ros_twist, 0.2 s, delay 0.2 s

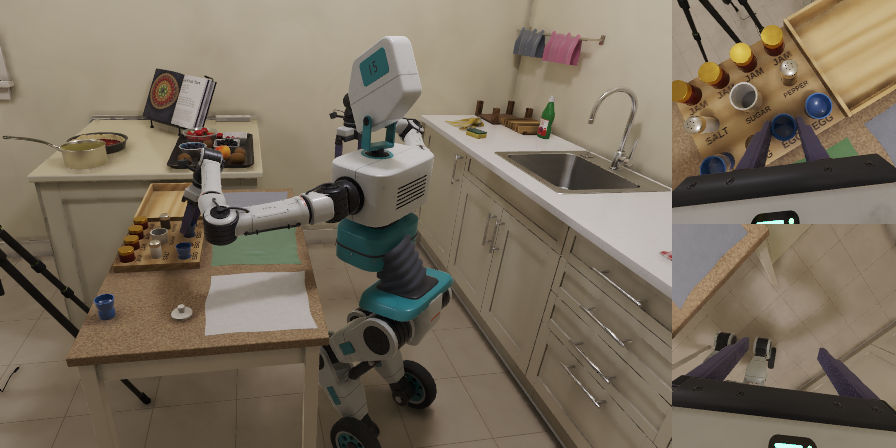R 362 -250 140, 0 0 -100, 0 -100 0, 128. L 508 408 56, 33 17 -93, 45 -90 0, 45. Base. Camera -699 1171 744, 56 -71 -44, -77 -63 4

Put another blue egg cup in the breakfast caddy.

right_twist: {linear: {x: 0.000, y: 0.000, z: 0.000}, angular: {x: 0.00, y: 0.00, z: 0.00}}
right_gripper: {position: 0.128}
left_twist: {linear: {x: 0.000, y: 0.001, z: -0.010}, angular: {x: 0.00, y: 0.00, z: 0.00}}
left_gripper: {position: 0.060}
cmd_vel: {linear: {x: 0.000, y: 0.000}, angular: {z: 0.00}}
